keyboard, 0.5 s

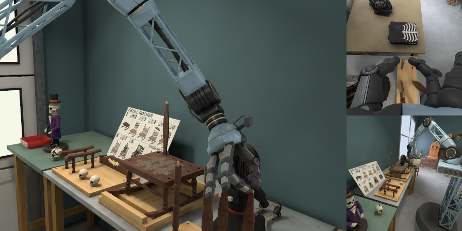R 216 343 787, 44 73 -53, -74 -4 -67, 21, tips 0 -23 176, 30 125 157, 0 21 178, -30 124 157. Camera 589, 1 21 98, 100 -4 0

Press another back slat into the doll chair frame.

> f19
